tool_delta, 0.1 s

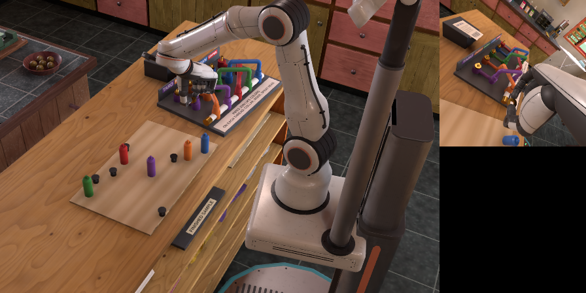R -41 1082 1482, 2 100 0, 56 -1 83, 7, tips 24 46 155, 26 85 157, 9 64 89, -14 60 80, -31 60 72. Base. Camera 1234, 3 65 76, 100 -5 0

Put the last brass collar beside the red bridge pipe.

R520552504498501495493t502515493i501487493m500499500r500500500l501500500 B500500500
